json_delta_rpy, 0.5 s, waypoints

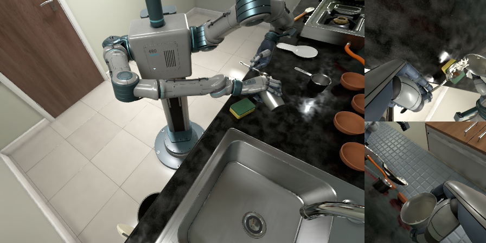R 364 417 1011, 22 71 -67, 0 68 73, 56, tips 16 9 123, 21 80 123, 4 79 123, -12 77 120, -28 76 108. L 193 403 1016, 50 -86 -15, -10 -23 97, 0, tips 14 -41 122, 23 -53 121, 6 -54 122, -8 -28 65, -17 -31 57. Camera 821 68 1534, -58 -2 -81, 9 99 -9

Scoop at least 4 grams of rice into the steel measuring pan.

{"right": {"position": {"x": -0.3, "y": -0.1, "z": 0.4}, "rotation": {"roll": 0.0, "pitch": -0.1, "yaw": 0.0}, "grip": 0.44, "thumb": {"thumb_x": -1.0, "thumb_y": 23.0, "thumb_z": -5.0}, "index": {"index_x": -0.8, "index_y": -15.4, "index_z": -1.5}, "middle": {"middle_x": 0.1, "middle_y": -6.9, "middle_z": -1.1}, "ring": {"ring_x": 0.0, "ring_y": -5.0, "ring_z": 0.0}, "little": {"little_x": 0.1, "little_y": 0.0, "little_z": 0.4}}, "left": {"position": {"x": 7.1, "y": 37.7, "z": -9.6}, "rotation": {"roll": -0.5, "pitch": 0.4, "yaw": 16.2}, "thumb": {"thumb_x": 1.9, "thumb_y": -19.7, "thumb_z": -9.2}, "index": {"index_x": -1.4, "index_y": 6.1, "index_z": -2.0}, "middle": {"middle_x": 0.2, "middle_y": 5.4, "middle_z": -2.1}, "ring": {"ring_x": -0.1, "ring_y": 0.0, "ring_z": -1.4}, "little": {"little_x": 0.4, "little_y": 0.0, "little_z": 0.7}}}
